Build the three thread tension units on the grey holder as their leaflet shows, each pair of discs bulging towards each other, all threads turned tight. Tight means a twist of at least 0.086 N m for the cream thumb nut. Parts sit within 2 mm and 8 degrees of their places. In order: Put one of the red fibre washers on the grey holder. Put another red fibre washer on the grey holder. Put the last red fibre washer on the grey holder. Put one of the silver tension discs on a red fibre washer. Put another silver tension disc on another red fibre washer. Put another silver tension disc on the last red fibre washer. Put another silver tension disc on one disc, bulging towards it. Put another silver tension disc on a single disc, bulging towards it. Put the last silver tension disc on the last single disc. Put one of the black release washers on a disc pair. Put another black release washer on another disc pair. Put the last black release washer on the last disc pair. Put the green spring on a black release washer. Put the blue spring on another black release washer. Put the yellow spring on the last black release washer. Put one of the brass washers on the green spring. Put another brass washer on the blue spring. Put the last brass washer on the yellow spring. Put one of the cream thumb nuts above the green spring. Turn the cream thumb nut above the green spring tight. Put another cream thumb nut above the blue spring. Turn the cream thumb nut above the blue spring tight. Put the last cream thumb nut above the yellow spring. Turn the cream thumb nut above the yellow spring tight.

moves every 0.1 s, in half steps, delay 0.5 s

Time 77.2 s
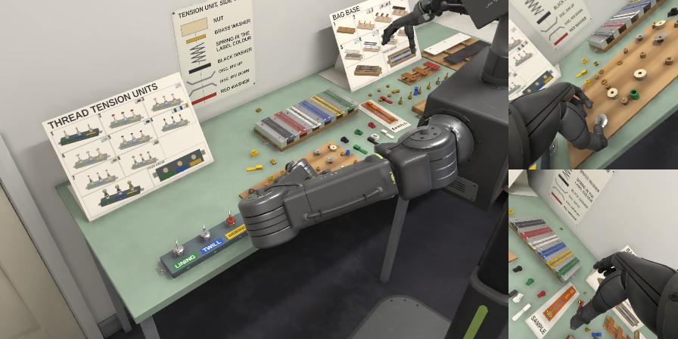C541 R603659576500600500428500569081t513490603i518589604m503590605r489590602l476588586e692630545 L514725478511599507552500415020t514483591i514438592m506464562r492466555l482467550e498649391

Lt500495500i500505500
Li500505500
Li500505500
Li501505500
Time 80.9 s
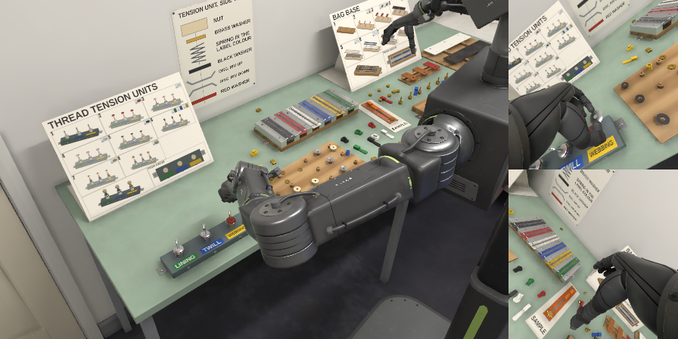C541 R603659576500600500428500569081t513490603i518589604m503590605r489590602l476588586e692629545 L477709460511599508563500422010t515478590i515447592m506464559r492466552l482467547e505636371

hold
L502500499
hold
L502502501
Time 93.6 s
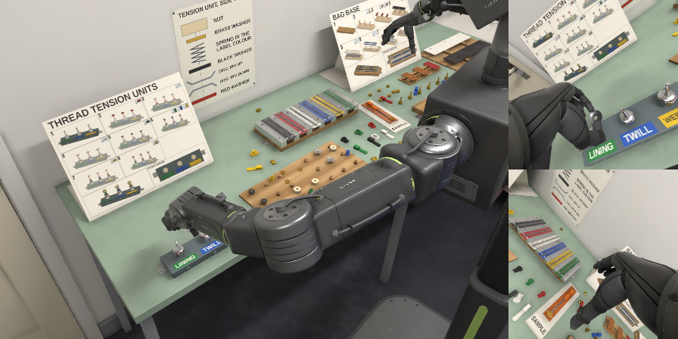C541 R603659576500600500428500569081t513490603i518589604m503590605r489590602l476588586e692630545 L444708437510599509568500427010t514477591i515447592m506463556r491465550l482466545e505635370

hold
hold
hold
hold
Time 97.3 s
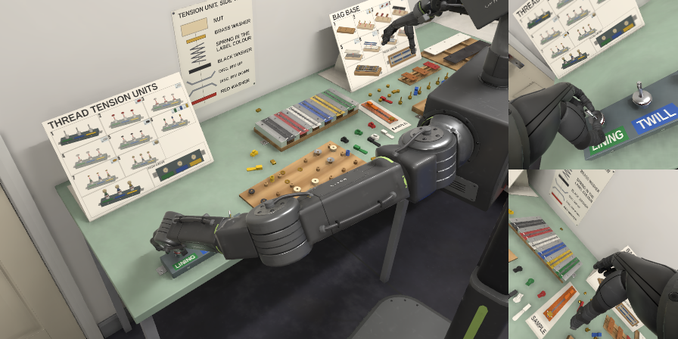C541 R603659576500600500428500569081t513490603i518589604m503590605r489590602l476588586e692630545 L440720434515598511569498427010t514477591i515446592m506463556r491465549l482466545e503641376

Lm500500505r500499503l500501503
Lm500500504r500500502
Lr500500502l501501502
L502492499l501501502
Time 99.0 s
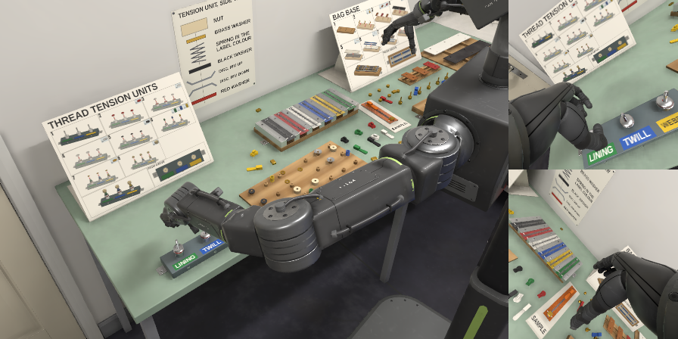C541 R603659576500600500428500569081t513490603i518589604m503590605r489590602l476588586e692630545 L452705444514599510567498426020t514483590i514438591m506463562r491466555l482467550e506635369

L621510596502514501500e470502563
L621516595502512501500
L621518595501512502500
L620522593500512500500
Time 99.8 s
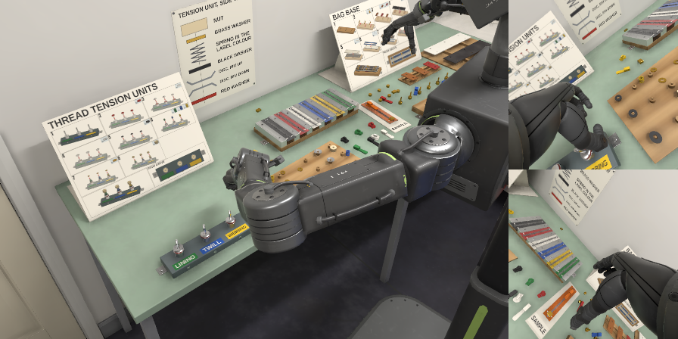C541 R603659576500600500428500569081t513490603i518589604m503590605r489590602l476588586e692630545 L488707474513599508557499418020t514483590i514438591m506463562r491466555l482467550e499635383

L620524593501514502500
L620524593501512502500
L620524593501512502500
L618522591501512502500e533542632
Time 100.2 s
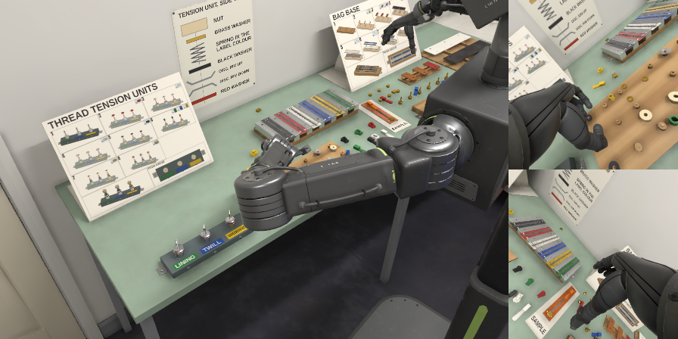C541 R603659576500600500428500569081t513490603i518589604m503590605r489590602l476588586e692630545 L506711488513599506551499414020t514483590i514438591m506463562r491466555l482467550e495641399

L615522588501512502500e542540625
L607520582502510501500e546532616
L590518568
L571514551502504499500
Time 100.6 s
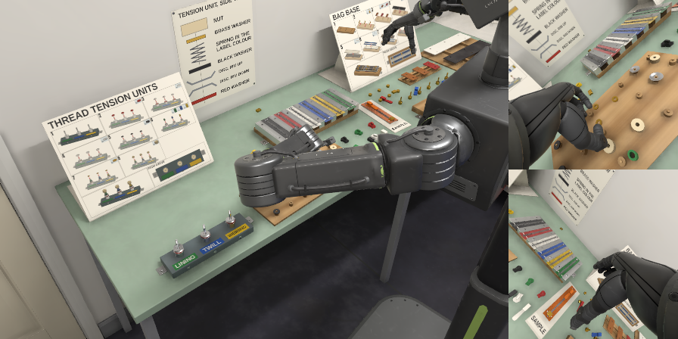C541 R603659576500600500428500569081t513490603i518589604m503590605r489590602l476588586e692630545 L524715503512599505545499411020t514483590i514438591m506463562r491466555l482467550e496646419

L547508532
hold
hold
hold
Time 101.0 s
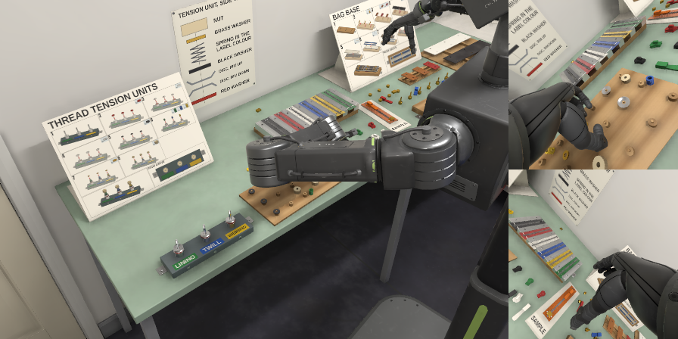C541 R603659576500600500428500569081t513490603i518589604m503590605r489590602l476588586e692630545 L541718518512599505540499408020t514483590i514438591m506463562r491466555l482467550e502652438

hold
hold
hold
L499500496
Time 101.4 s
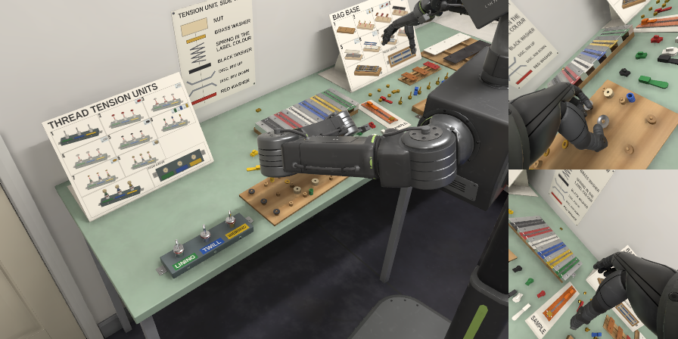C541 R603659576500600500428500569081t513490603i518589604m503590605r489590602l476588586e692630545 L548720523512599505539500408020t514483590i514438591m506463562r491466555l482467550e506654443

L496500495
hold
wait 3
L501506498
L499514498
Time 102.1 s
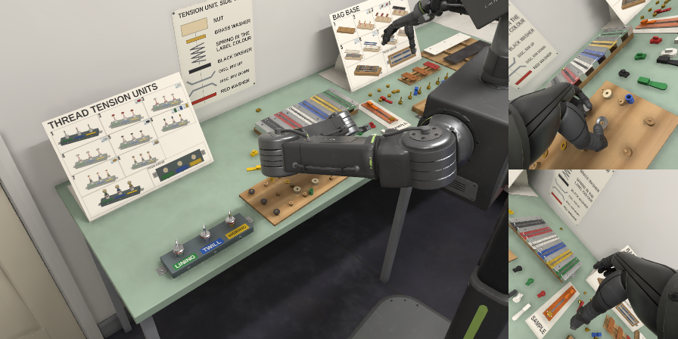C541 R603659576500600500428500569081t513490603i518589604m503590605r489590602l476588586e692630545 L548720523512599505539500408020t514483590i514438591m506463562r491466555l482467550e506654443

L499526498
L499534498
L499536498
L499530498
L499520498
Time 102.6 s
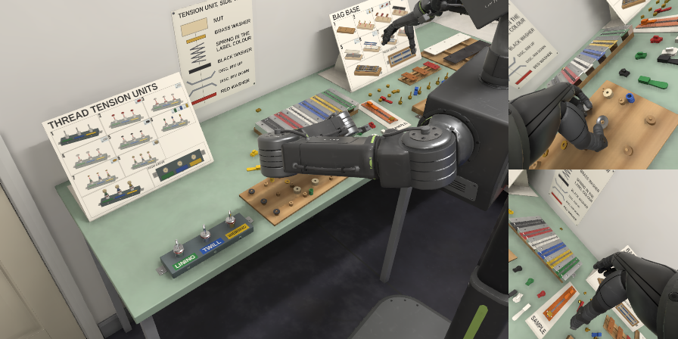C541 R603659576500600500428500569081t513490603i518589604m503590605r489590602l476588586e692630545 L548721523512599505539500408020t514483590i514438591m506463562r491466555l482467550e506655443

hold
hold
Lt500497500i500502500
Lt500495500i500505500
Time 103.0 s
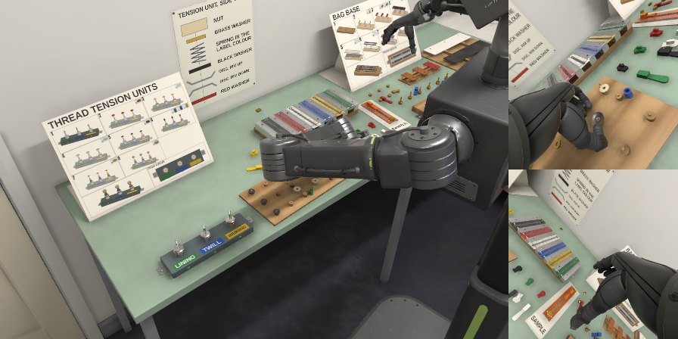C541 R603659576500600500428500569081t513490603i518589604m503590605r489590602l476588586e692630545 L548726523512599505539500408020t514483590i514438591m506463562r491466555l482467550e507658443

hold
Li500505500
Lt500498500i500505500
hold
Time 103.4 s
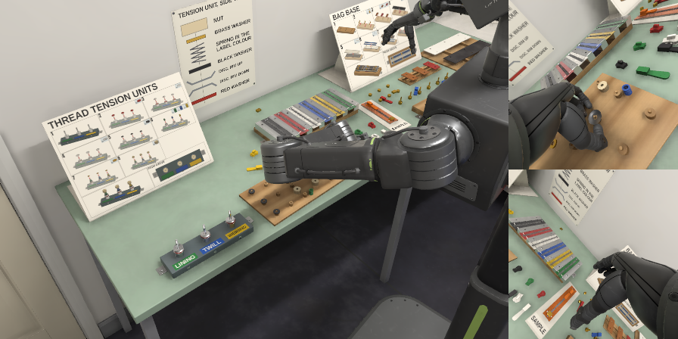C541 R603659576500600500428500569081t513490603i518589604m503590605r489590602l476588586e692630545 L548727524512599505539500408019t514483590i514439591m506463562r491466555l482467550e507659443

Lt501498500i501505500
Lt500501500i500501500
Lt500498499i500502499m500500498r500500498l500500498
Lm500500497l501500498
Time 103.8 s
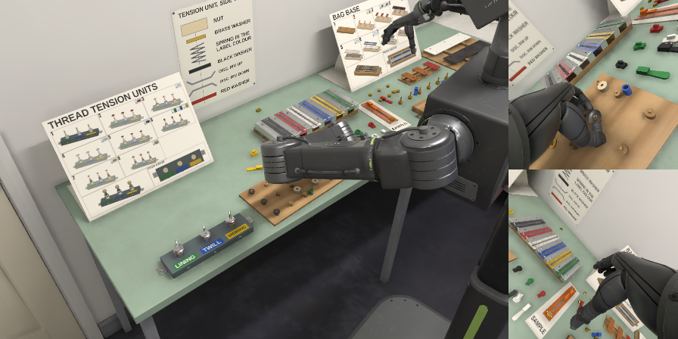C541 R603659576500600500428500569081t513490603i518589604m503590605r489590602l476588586e692630545 L548727524512599505539500408012t514478590i514445591m506463562r491466555l482467550e507659443

Lt500496499i500504499r500500497
Li501504499m500500497l501500498
Lr500500498
Lm500500497r500500498l500500498
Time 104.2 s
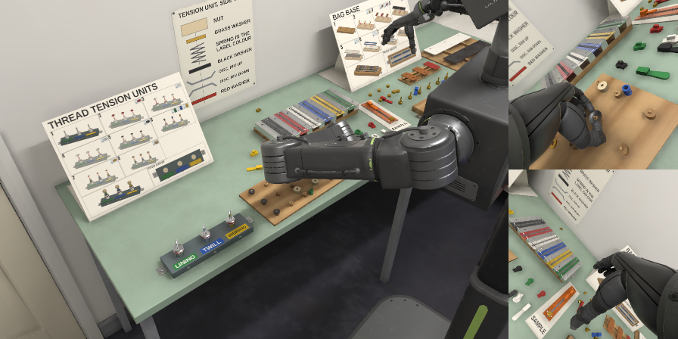C541 R603659576500600500428500569081t513490603i518589604m503590605r489590602l476588586e692630545 L548727524512599505539500408011t514478591i515447592m506463562r491466555l482467550e507659443

Ll500499499
hold
L499498498
L499494498r500499499l500499499
L499490498
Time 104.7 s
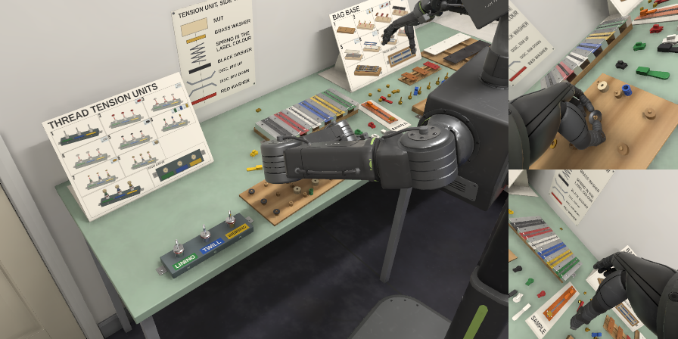C541 R603659576500600500428500569081t513490603i518589604m503590605r489590602l476588586e692630545 L548727523512599505539500408010t514477591i515446592m506463558r492466552l483467547e507659443

L499486498e497486503
L499476496
L496466493
L482458482500498500500
L464454469500496500500
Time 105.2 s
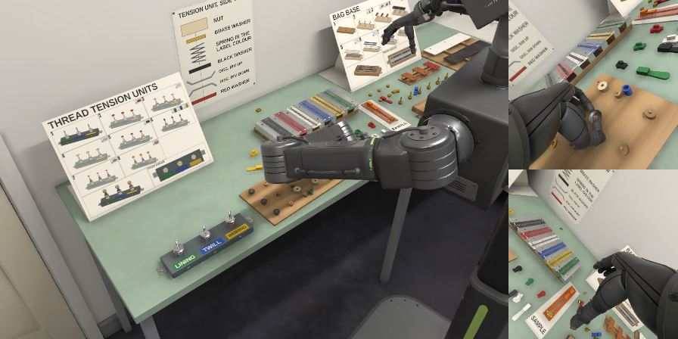C541 R603659576500600500428500569081t513490603i518589604m503590605r489590602l476588586e692630545 L548727524512599505539500408010t514477591i515446592m506463556r492466550l482466545e507659443

L437460447500492500500e462464440
L417468428500490500500e457464415
L401476414500488500500e456462396
L390480407500488500500
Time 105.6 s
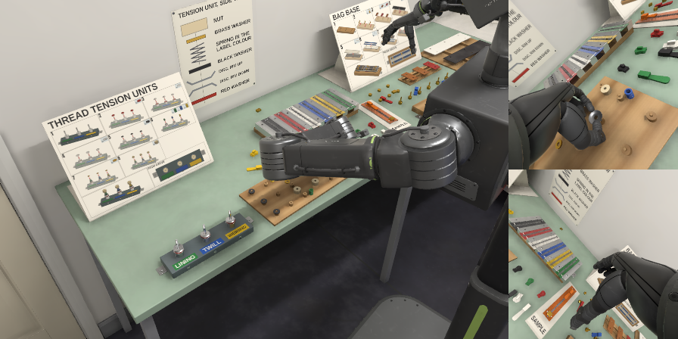C541 R603659576500600500428500569081t513490603i518589604m503590605r489590602l476588586e693630545 L547723523512599505539500408010t514477591i515446592m506463556r492465550l482466545e506655442

L387482403500486500500
L385482402500486500500
L385482402498486501500e485462373
L384480400498488501500e494458377
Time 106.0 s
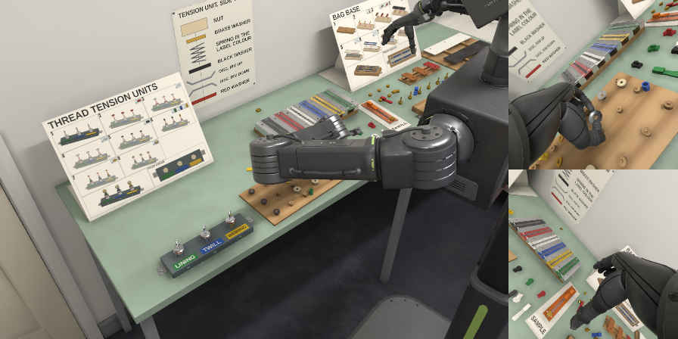C541 R603659576500600500428500569081t513490603i518589604m503590605r489590602l476588586e693629545 L536717514512599506543500410010t514477591i515446592m506463556r492465550l482466545e500650431

L384480400498486501500e503462379
L384480400500486500500e511464385
L384482400500486500500e517468393
L385480402500486500500
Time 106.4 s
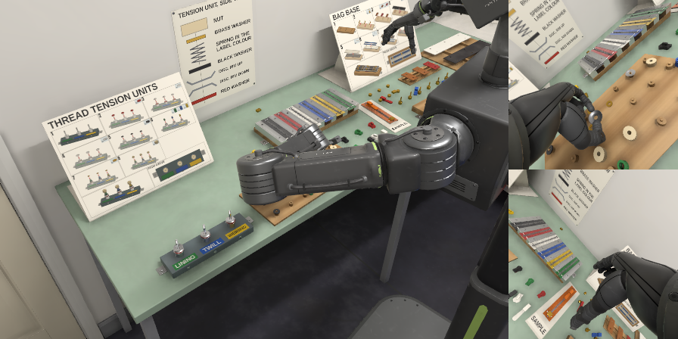C541 R603659576500600500428500569081t513490603i518589604m503590605r489590602l476588586e693629545 L519714499511599507550500413010t514477591i515446592m506463556r492465550l482466545e495645411

L385482402500486500500
L383482402500486500500
L385486402500486500500
L384490400500488500500
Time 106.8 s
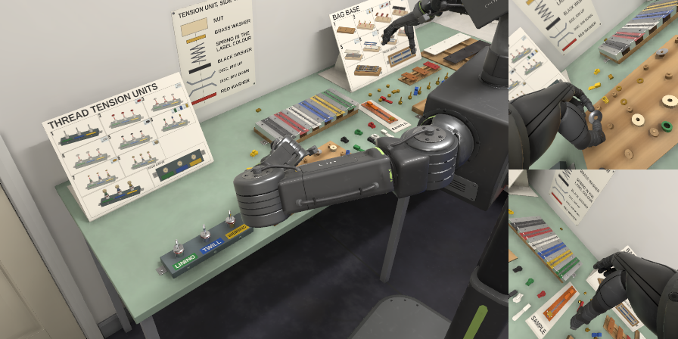C541 R603659576500600500428500569081t513490603i518589604m503590605r489590602l476588586e693630545 L501712484511599507556500417010t514477591i515446592m506463556r492465550l482466545e497639392

L384492400501488502500
L385494402
L393496410501494502500
L405498421
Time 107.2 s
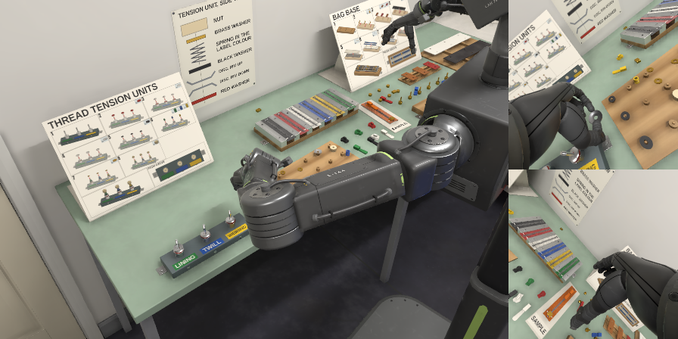C541 R603659576500600500428500569081t513490603i518589604m503590605r489590602l476588586e692630545 L483709469511599508562500421010t514477591i515446592m506463556r492465550l482466545e501636378

L429508441
L453516459
hold
L490510488
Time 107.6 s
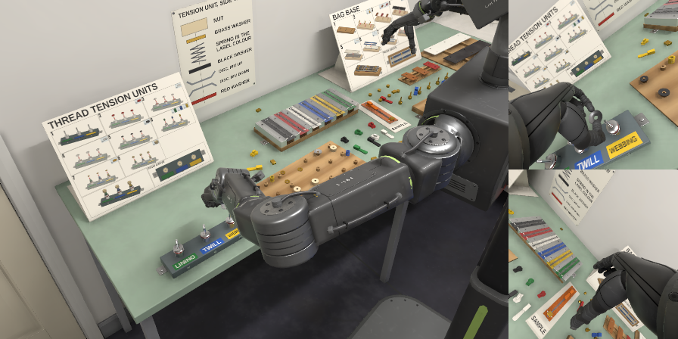C541 R603659576500600500428500569081t513490603i518589604m503590605r489590602l476588586e692630545 L465708454510599509566500424010t514477591i515446592m506463556r492465550l482466545e505635370

hold
hold
hold
hold
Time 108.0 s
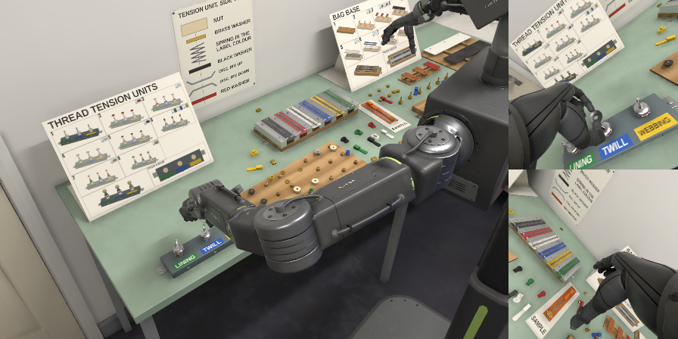C541 R603659576500600500428500569081t513490603i518589604m503590605r489590602l476588586e692630545 L456710446510599509566500425010t514477591i515446592m506463556r492465550l482466545e506636369

hold
hold
L504498501
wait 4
L501500498501500496500
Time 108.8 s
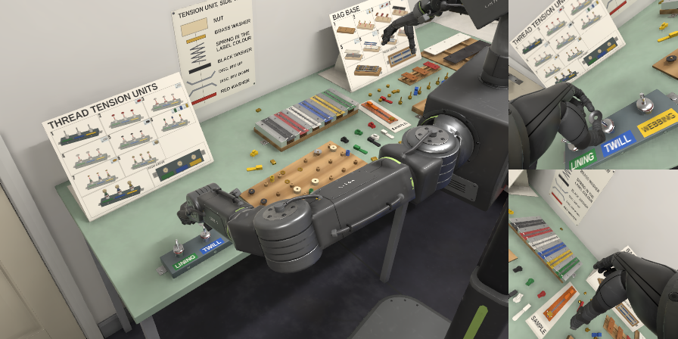C541 R603659576500600500428500569081t513490603i518589604m503590605r489590602l476588586e692630545 L456711446510599509566500425010t514477591i515446592m506463556r492465550l482466545e506636369

L501502498503500489500e494496508
L499504498505500488500
L499506498
L499506498503500495500
L502506499
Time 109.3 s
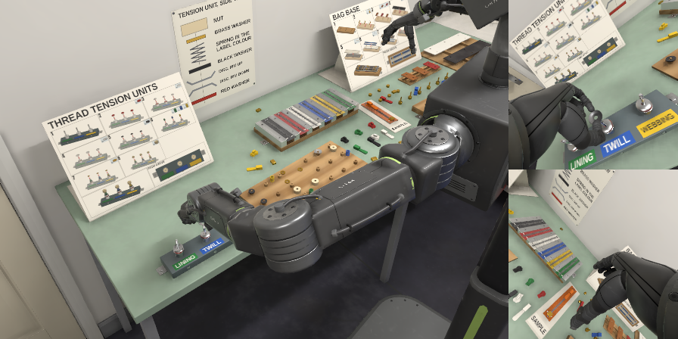C541 R603659576500600500428500569081t513490603i518589604m503590605r489590602l476588586e692630545 L456711446510599509566500425010t514477591i515446592m506463556r492465550l482466545e506636369

L502508499
L502512499
L502514499
L501514498
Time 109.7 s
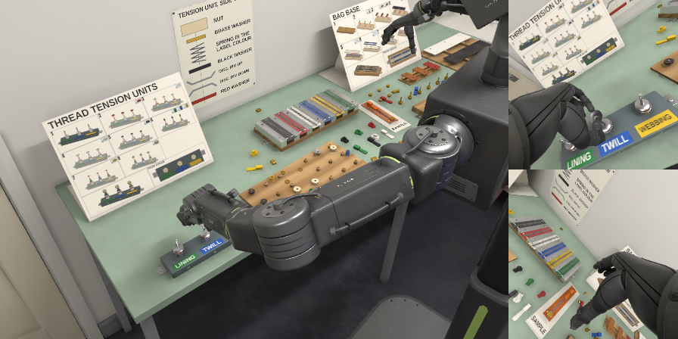C541 R603659576500600500428500569081t513490603i518589604m503590605r489590602l476588586e692630545 L456712446515598511566498425010t514477591i515446592m506463556r492465550l482466545e505635370

L501514498
L501514498
L502514499
L502514499
